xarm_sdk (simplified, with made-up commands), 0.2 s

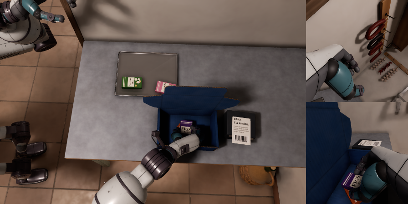R 1030 -176 50, 21 59 -78, 97 -20 11, 44, tips 22 24 154, 30 86 154, 6 91 155. L 681 181 465, 78 -63 -3, -62 -76 -21, 40, tips 21 -28 153, 30 -88 154, 6 -88 154. Base. Camera 833 -385 1044, 8 34 -94, 98 -21 1
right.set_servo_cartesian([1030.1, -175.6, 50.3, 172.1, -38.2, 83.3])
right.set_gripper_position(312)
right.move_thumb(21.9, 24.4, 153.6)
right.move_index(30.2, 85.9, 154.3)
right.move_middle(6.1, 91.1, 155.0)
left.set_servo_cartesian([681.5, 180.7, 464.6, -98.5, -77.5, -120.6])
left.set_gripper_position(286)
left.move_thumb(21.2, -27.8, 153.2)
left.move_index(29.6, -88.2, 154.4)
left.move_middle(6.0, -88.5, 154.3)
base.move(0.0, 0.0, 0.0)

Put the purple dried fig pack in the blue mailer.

right.set_servo_cartesian([1030.2, -175.1, 49.9, 172.4, -38.2, 83.1])
right.set_gripper_position(321)
right.move_thumb(21.8, 24.2, 153.3)
right.move_index(30.1, 86.9, 154.2)
right.move_middle(6.1, 91.8, 154.8)
left.set_servo_cartesian([682.1, 180.7, 464.3, -98.6, -77.5, -120.5])
left.set_gripper_position(285)
left.move_thumb(21.2, -27.6, 153.2)
left.move_index(29.6, -88.6, 154.6)
left.move_middle(6.1, -88.6, 154.2)
base.move(-0.1, -0.1, 0.0)
